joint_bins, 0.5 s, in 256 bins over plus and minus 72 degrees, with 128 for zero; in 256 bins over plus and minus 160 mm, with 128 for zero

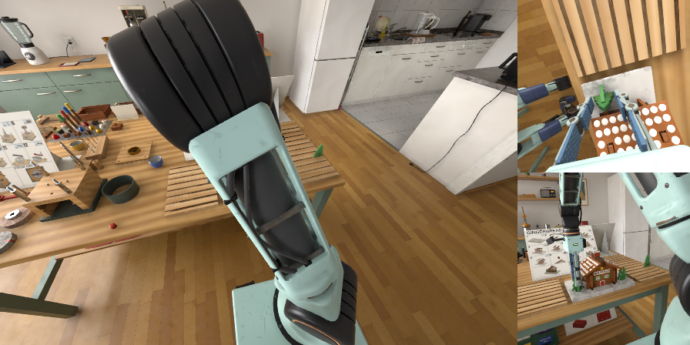R joints -53 26 -44 108 23 54 85, 463 141 879, 1 1 -100, 100 6 1, 48. Torso joints 249. Base. Camera -1 118 1386, 68 -15 -72, -21 -98 0

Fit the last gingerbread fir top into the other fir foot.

121 117 119 117 118 148 134 96 128 128 128 128
